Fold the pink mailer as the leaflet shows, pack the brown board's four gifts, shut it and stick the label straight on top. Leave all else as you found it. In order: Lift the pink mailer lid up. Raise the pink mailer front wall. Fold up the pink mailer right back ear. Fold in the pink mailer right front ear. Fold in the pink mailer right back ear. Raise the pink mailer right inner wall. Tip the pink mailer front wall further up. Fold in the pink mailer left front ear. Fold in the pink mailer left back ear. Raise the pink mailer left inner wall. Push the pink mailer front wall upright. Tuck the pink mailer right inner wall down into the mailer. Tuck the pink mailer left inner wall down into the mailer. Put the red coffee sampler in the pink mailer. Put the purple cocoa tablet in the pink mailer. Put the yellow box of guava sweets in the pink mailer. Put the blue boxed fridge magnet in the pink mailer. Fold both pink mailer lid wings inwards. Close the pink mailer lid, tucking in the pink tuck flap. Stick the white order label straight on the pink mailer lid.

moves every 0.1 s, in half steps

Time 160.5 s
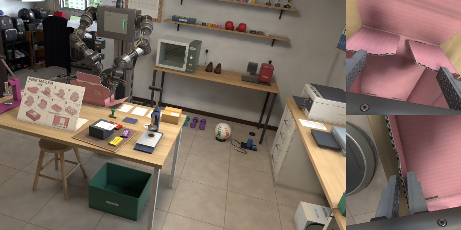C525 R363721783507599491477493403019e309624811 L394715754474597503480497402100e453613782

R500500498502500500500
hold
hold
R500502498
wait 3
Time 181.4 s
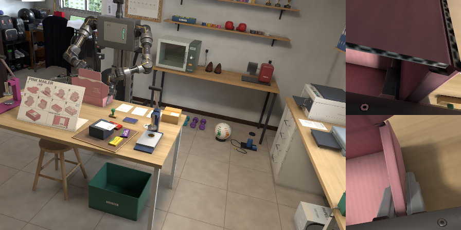C525 R334729763483587454406500534009e289665833 L387729743483587453594499466009e461655796

R463490511498526500500 L443492463500524500500
R465494513498526502500 L443496465500524502500
R467496510498526502500 L443498465500524502500
R469498508500526500500 L441500465500524500500
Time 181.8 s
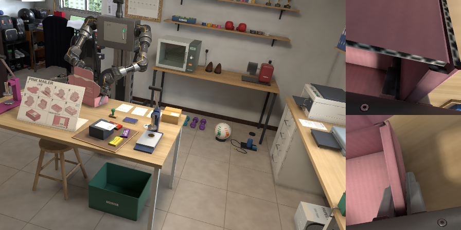C525 R327728765475587457414500551009e290668837 L375728736474587457586500448009e451651791

R471500508500526500500 L441502465500524500500
R471500510500526500500 L439500468500524500500
R473500510498526500500 L440500470500524500500
R475508507498524500500 L442510473500522500500
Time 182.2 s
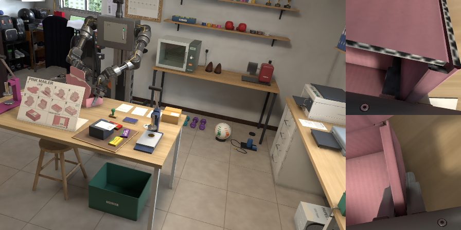C525 R321729767467587463425500566009e292672841 L362729729466587463574500433009e436646789

R476516505500522502500 L444520473500520500500
R484516504500516502500 L461518483500512498500
L483510492
hold
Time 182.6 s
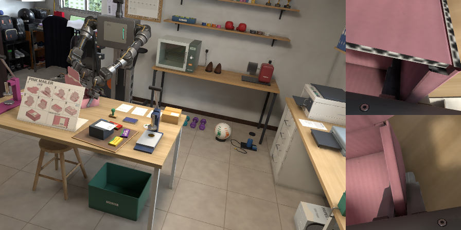C525 R318730768464587467432500573009e294672841 L356730726464587466568500427009e418642791

L500510498500498502500
hold
hold
R500506498498500502525 L500510498498498500525
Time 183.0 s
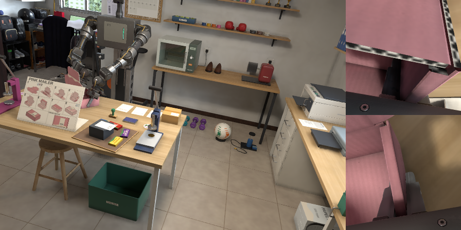C525 R318730768464587467432500573009e293672841 L356730726464587467568500426009e418642791

hold
L500510498500498502500
hold
R498508500
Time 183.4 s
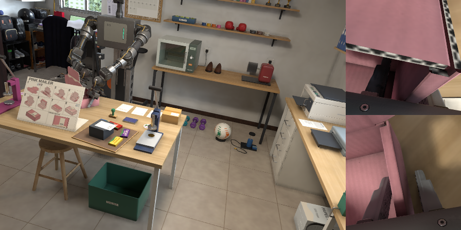C525 R318730767464587467432500573034e293672841 L356730726464587466568500427034e418642791

hold
R500506500 L500508500
R502480500 L500482502
R506442503498498502500 L504446503e567484471
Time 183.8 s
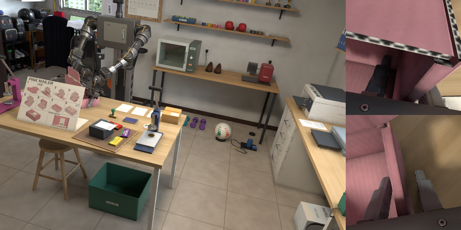C525 R318728768464587467432500573034e294673842 L356728726464587467568500427034e420643790

R508412503 L509414505e576468464
R509404507e578530526 L513404508
R500414516487490494500e552532544 L534420526501504506500
R485430526474474483500 L567444546500512514500
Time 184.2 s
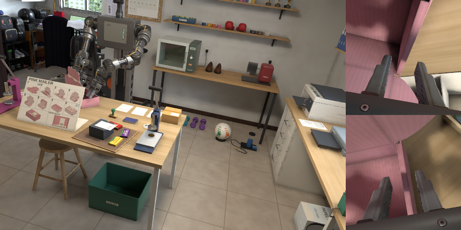C525 R319710770470586460428507569034e307680849 L361711730461586467567502426034e436637784

R474438536463464477500 L595460562501518520500
R475434540456460475500 L602462569501520522500
R473430542453456478500e376504619 L606460573501520520500
R471426544453454480500e334478633 L609460575498520516500
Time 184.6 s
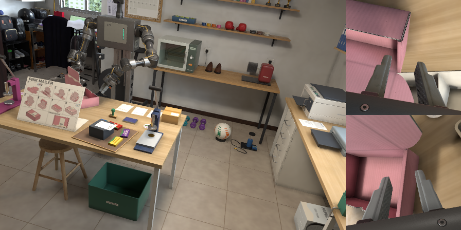C525 R314697778499572431416536539034e294686871 L382702744445579473555510417034e471639788

R473422544451454482500e355462638 L602460573500520512500
R472416546450452486500e395460635 L604460573499522508500
R472412548449450493500e423458621 L606460573499522504500
R471406552449448499500e425448603 L609460575500522500500
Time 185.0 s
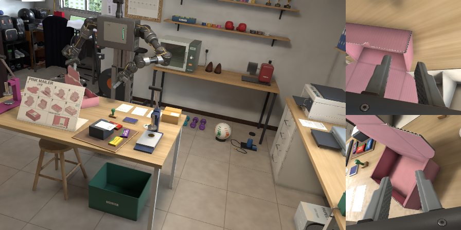C525 R308680787531545416413549495034e269678897 L403694759438576480542510410034e498634799

R469404555454446504500e417432577 L607462575501520496500
R467404555461442511500e410418550 L604462573501520492500
R465400557468440516500 L604460573502520488500
R465400557475438521500 L606460573502522484500
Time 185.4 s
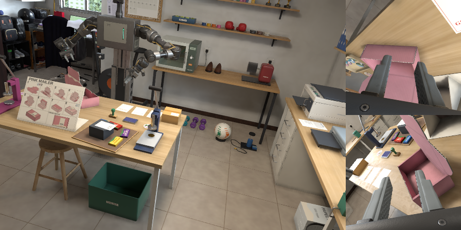C525 R301660799560529425421535450034e251662909 L424686774441580489530509405034e516622811

R467402557481438525500 L586468557502518486500
R467404557487436526500 L544484531
R473422544495448521500 L513496510
R484460520499472510500
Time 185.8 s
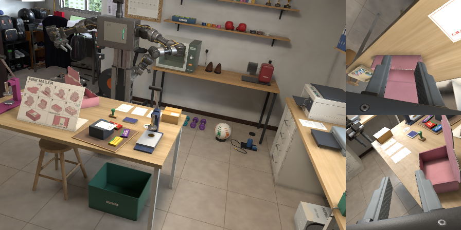C525 R295643808579535449441519422034e233636905 L432683779444583493524508403034e522616817

hold
hold
R501498504
hold
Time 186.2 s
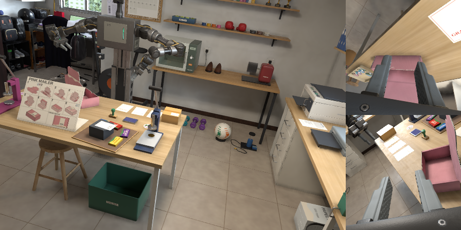C525 R295643809580535451442519421034e231634904 L432683779444583493524508403034e522616817

R500500500
hold
hold
L502500502
hold
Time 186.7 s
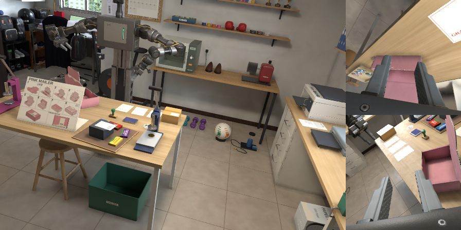C525 R295643809580535451442519421034e231634904 L432683779444583493524508403034e522616817

L502500500
hold
hold
B500500501
B500500506
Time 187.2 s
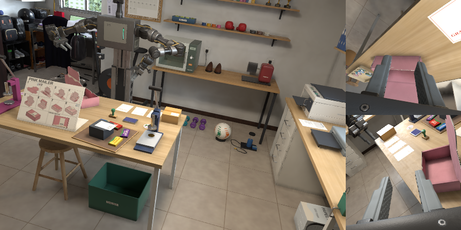C525 R295643809580535451443519420034e231634904 L433683779444583493524508403034e523616817

B500500515
B500500526
L502500500 B500500538
R504500499 L504500501 B500500548
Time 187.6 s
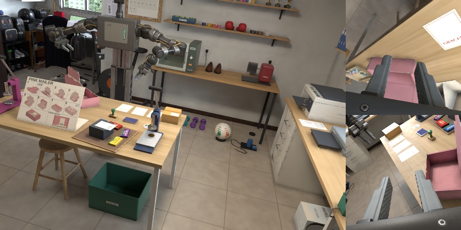C525 R303643801584535458450519416034e231634893 L443683784445583488533508406034e528616827

B500500556
B500500563
B500500570
R502498498 B500500575
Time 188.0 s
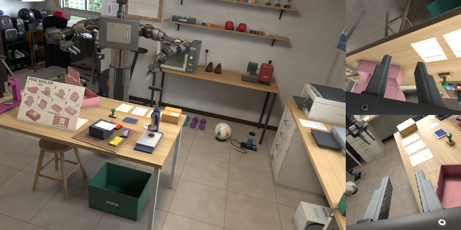C525 R320643789589535472464519409034e235634865 L461683795448583479548508412034e539616854

B500500578
L502500502 B500500581
B500500582
R500500502 B500500581
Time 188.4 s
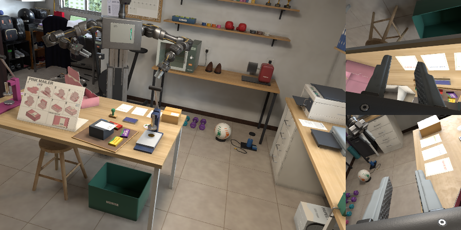C525 R351643776594535497489519402034e247634831 L485683819455583466569508428034e545616891

B500500580
B500500575
B500500568
R498500500 B500500562
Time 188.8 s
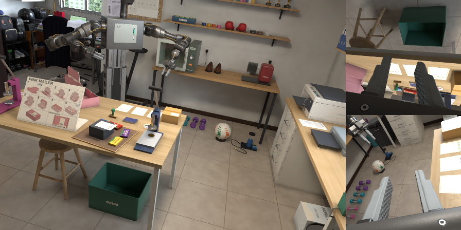C525 R379643772592535517511519402034e265634802 L500683842463583458583508444034e542616927

B500500554
L498500498 B500500546
B500500536
R498500498 B500500525
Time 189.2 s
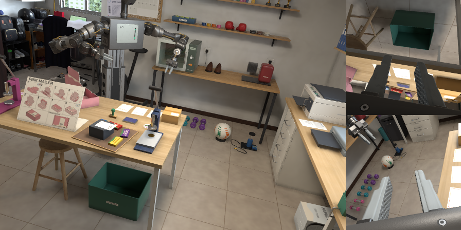C525 R394643772589535528523519405034e279634786 L506683857469583453589508455034e537616948

L500498498 B500500514
R496500499 L497498496 B502500505
R496500501 B508500500
B516500499
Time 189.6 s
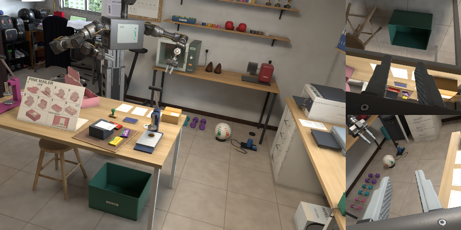C525 R396642771589535530524519405034e283634783 L507682857470583453590508457034e536616951

L504502497 B526500499
B535500499
B544500500
B552500500
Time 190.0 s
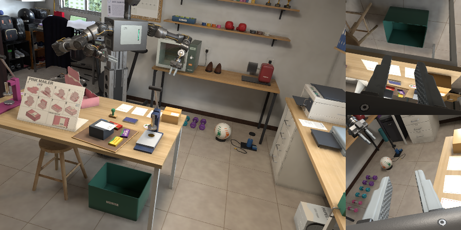C525 R407643759589535529524519405034e291634773 L518682845470583453590508457034e545616940

B558500500
L502502498 B563500499
B568500499
B571500499
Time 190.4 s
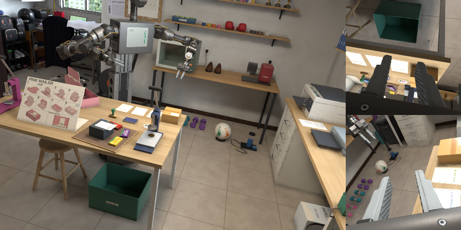C525 R424643737589535529524519405034e308634753 L535682824470583453590508456034e562616920

B571500500
B572500500
B570500500
B568500500
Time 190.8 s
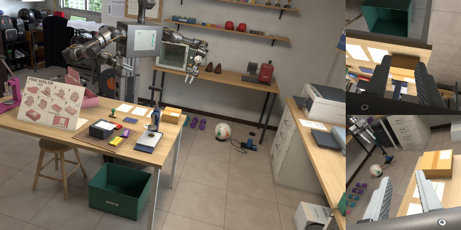C525 R443643714589535529524519405034e327634729 L554683801469583453590508456034e581616896

B563500500
B559500500
B553500500
B546500500
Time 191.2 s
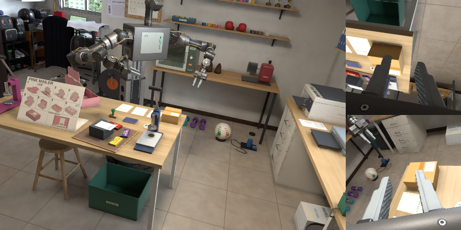C525 R459643696589535530524519405034e343634710 L570683782469583453590508456034e597616877

B537500500
B529500500
B519500500
B509500499
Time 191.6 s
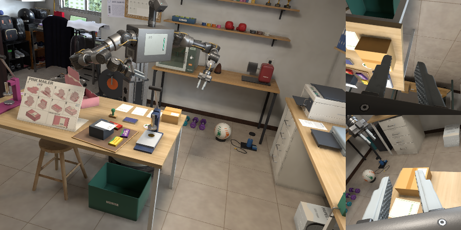C525 R466643687589535530524520405034e351634700 L577683773469583453590508456034e605616867

B502500498
B500500494
B499500488
B499500482
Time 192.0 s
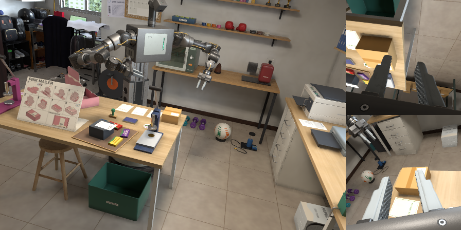C525 R462643687590535527522519404034e350634702 L575683771468583454589508454034e606616864

B500500476
B501500471
R498500500 B500500465
L498500498 B499500461
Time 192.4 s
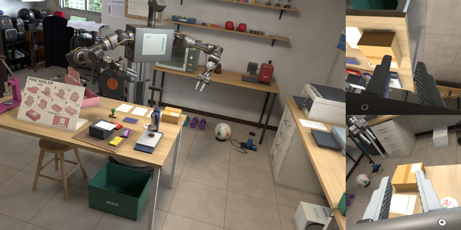C525 R451643687592535519513519403034e341634711 L571683760464583457584508446034e610616852

B500500455
B500500450
B500500445
R498500500 B500500441
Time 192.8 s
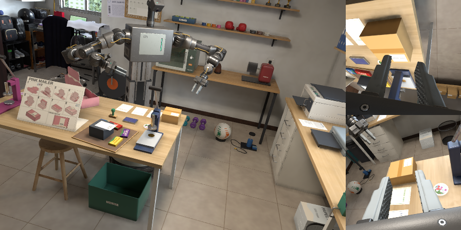C525 R432643689593535505498519402034e327634728 L562683743458583463575508434034e614616829

L500498500 B500500436
B500500432
B500500430
R500500500500502500500 B500500426
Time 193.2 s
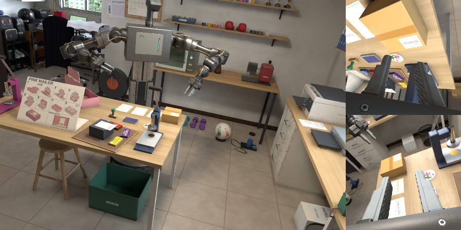C525 R407643696593535486478519404034e313634755 L545683723452583472560508421034e614616797

B500500423
L498500500 B500500421
R498498500 B500500417
B500500415
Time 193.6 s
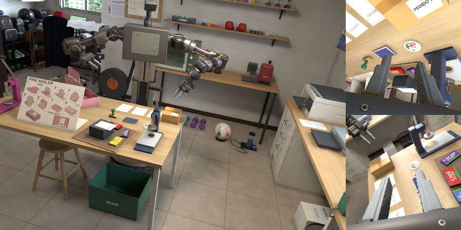C525 R381643711587535464456519412034e303634790 L521683704446583484540508409034e606616761

B500500413
B500500412
B500500412
B500500411
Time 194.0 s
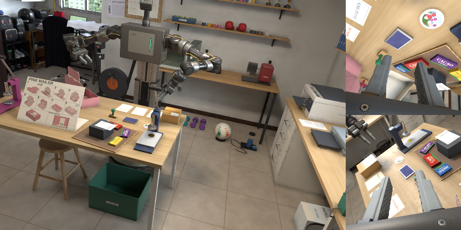C525 R357643733575535443435519427034e302634829 L491683691444583498515508402034e587616724

B500500411
B500500412
B500500412
B500500412
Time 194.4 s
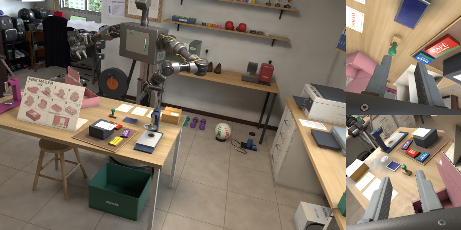C525 R339643761557535426418519446034e311634868 L458683686445583513490508401034e560616693

B500500413
B500500416
B500500419
B500500421
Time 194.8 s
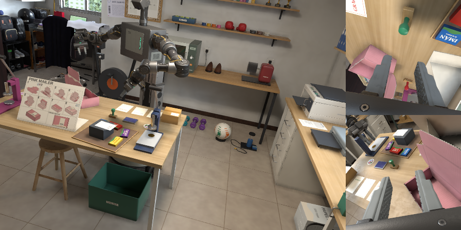C525 R330643791538535414408519467034e329634901 L427683689450583525466508406034e527616671

B500500423
B500500428
B500500431
B500500434
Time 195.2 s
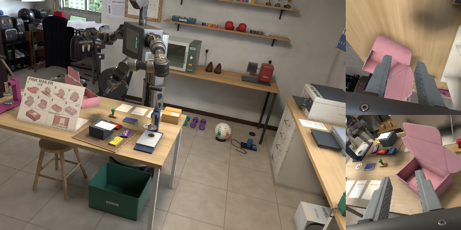C525 R328643818519535408403519487034e351634927 L401683698457583535447508416034e494616659

R502500498 B500500438
L502500498 B500500442
B500500448
B500500452
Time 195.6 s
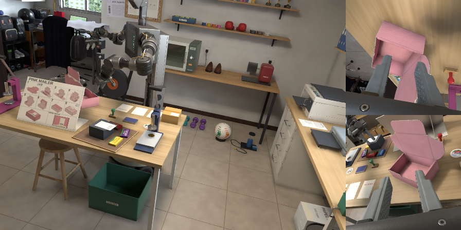C525 R331643838503535406402519504034e372634943 L383683708463583542434508426034e467616654

L502500500 B500500457
B500500462
B500500467
R500500498 B500500472
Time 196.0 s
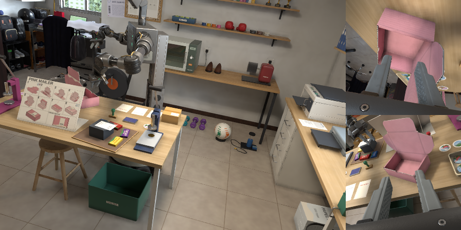C525 R334643852493535407403519514034e387634952 L372683716468583546426508433034e449616654

B500500478
B500500485
R500500498500498500500 L502500498 B500500491
B500500496
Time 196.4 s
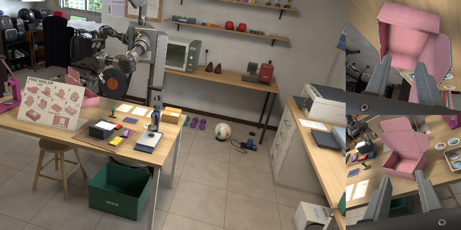C525 R335643856490535407403519518034e394634955 L368683719470583547423508436034e441616654

hold
hold
L530536482500502500500
L558568466504508503500
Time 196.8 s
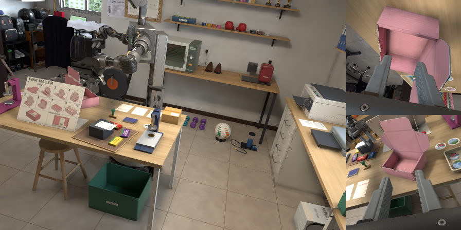C525 R335643857490535407403519518034e394634955 L372687717471583548422508437034e443616654

L564572463516532514500
L552554467525556525540
L542544468528566533540
L540538465527568539540
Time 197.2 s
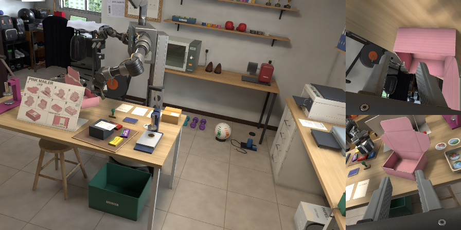C525 R336643856490535407403519518034e394634955 L382697711478570568406503466038e452618654

L541532458522568544540
L542522452518566548532
L541512446511566551500
L539504442503564552500
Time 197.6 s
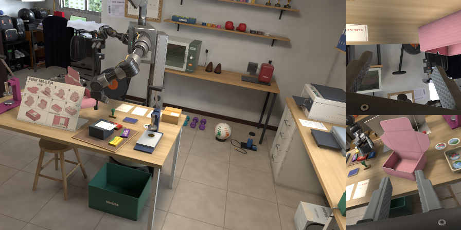C525 R336643856490535407403519518034e394634955 L391703700495555583407467516085e445622655

L537500441495564553500e446472503
L538498439487564554500
L538498439476562551500
L540500438468562549500
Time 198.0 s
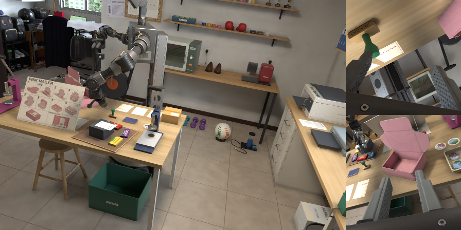C525 R335643856490535407403519517034e394634955 L399703687508565576440442556085e438615655

L539502440463562543500
L537502441459562538500
L533506443454560532500
L533510445449560527500
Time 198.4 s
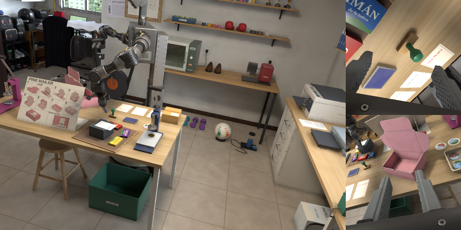C525 R335643856490535407403519517034e394634955 L407704675515587547487455588085e444607653

L530516450449562523500
L530522452448564517500
L528526454447562513500
L525524458451558508500
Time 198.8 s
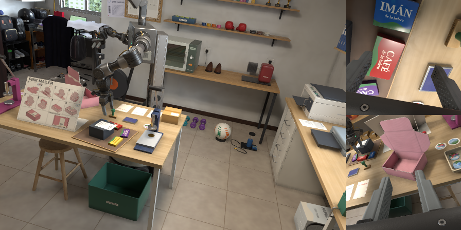C525 R336643856490535407403519517034e394634955 L413708665516599504533491594085e450605652

L515514474468538504500
hold
L500500498
hold
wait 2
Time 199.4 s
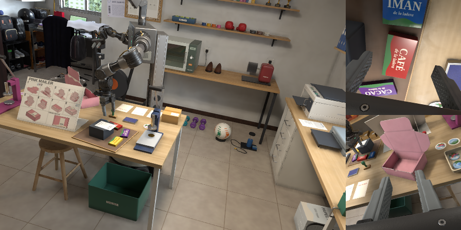C525 R336643856490535407403519517034e394634955 L414709663515599493544500590085e450605652

hold
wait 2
L530516482501500504495
L560532462503500508500
L580542451505500509496
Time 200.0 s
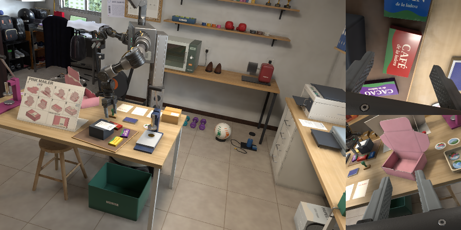C525 R335643856490535407403519517034e394634955 L419713659513599494544500590080e457605652

L575546454506500511500
L554562467504500512500
L530576480504500512500
L513566492
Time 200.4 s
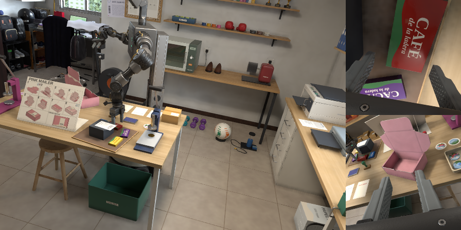C525 R336643856490535407403519517034e394634955 L431725652505600497544500590078e465607652

L504542497
L500518502
hold
L500500502
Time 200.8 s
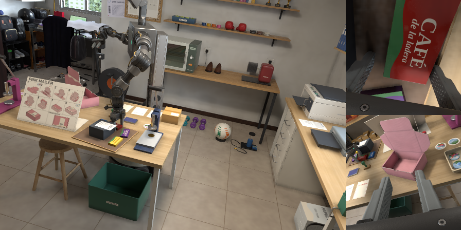C525 R336643856490535407403519517034e394634955 L432731652504600498544500590078e463609653

L500500500500500502495
hold
L500500500500500500495
L500500500500500500495
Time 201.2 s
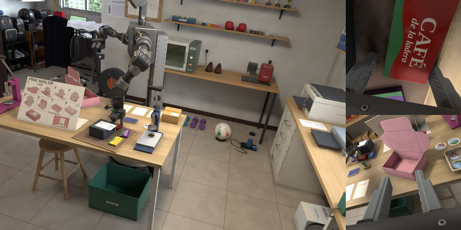C525 R335643856490535407403519517034e394634955 L432731652503600498544500590073e463609653

hold
L500500500500500500495
L500500500500500500495
hold
